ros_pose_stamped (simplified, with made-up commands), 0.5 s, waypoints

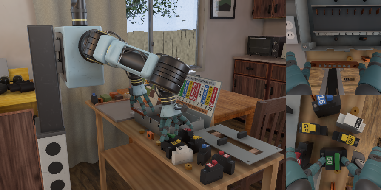R 355 -260 63, 8 -24 -97, -95 -31 0, 112, tips 19 -92 115, 19 92 115, -19 27 131, -19 -27 131. L 334 35 95, 14 1 -99, 10 -99 0, 112, tips 19 92 115, 19 -92 115, -19 -67 131, -19 74 127. Base. Camera -147 -1078 497, 39 88 -26, 91 -41 -2
right_pose: {position: {x: 0.3548, y: -0.2601, z: 0.0628}, orientation: {x: 0.802, y: -0.584, z: 0.105, w: 0.076}}
right_gripper: {position: 0.1117}
right_thumb: {thumb_x: 0.0185, thumb_y: -0.0919, thumb_z: 0.1152}
right_index: {index_x: 0.0186, index_y: 0.0923, index_z: 0.1152}
right_middle: {middle_x: -0.0186, middle_y: 0.0270, middle_z: 0.1313}
right_ring: {ring_x: -0.0186, ring_y: -0.0273, ring_z: 0.1312}
left_pose: {position: {x: 0.3339, y: 0.0349, z: 0.0947}, orientation: {x: -0.996, y: -0.052, z: -0.071, w: 0.003}}
left_gripper: {position: 0.1117}
left_thumb: {thumb_x: 0.0186, thumb_y: 0.0922, thumb_z: 0.1152}
left_index: {index_x: 0.0186, index_y: -0.0920, index_z: 0.1151}
left_middle: {middle_x: -0.0186, middle_y: -0.0674, middle_z: 0.1306}
left_ring: {ring_x: -0.0186, ring_y: 0.0736, ring_z: 0.1267}
base: {forward: 0.0000, left: 0.0000, turn_left: 0.000}

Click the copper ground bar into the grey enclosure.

right_pose: {position: {x: 0.3552, y: -0.2597, z: 0.0630}, orientation: {x: 0.802, y: -0.584, z: 0.105, w: 0.076}}
right_thumb: {thumb_x: 0.0185, thumb_y: -0.0919, thumb_z: 0.1146}
right_index: {index_x: 0.0186, index_y: 0.0916, index_z: 0.1152}
right_middle: {middle_x: -0.0186, middle_y: 0.0091, middle_z: 0.1263}
right_ring: {ring_x: -0.0186, ring_y: -0.0094, ring_z: 0.1263}
left_pose: {position: {x: 0.4100, y: -0.0155, z: 0.0847}, orientation: {x: -0.996, y: -0.048, z: -0.070, w: 0.006}}
left_thumb: {thumb_x: 0.0186, thumb_y: 0.0917, thumb_z: 0.1149}
left_index: {index_x: 0.0186, index_y: -0.0917, index_z: 0.1150}
left_middle: {middle_x: -0.0186, middle_y: -0.0522, middle_z: 0.1355}
left_ring: {ring_x: -0.0186, ring_y: 0.0615, ring_z: 0.1314}
base: {forward: -0.0001, left: 0.0005, turn_left: 0.000}
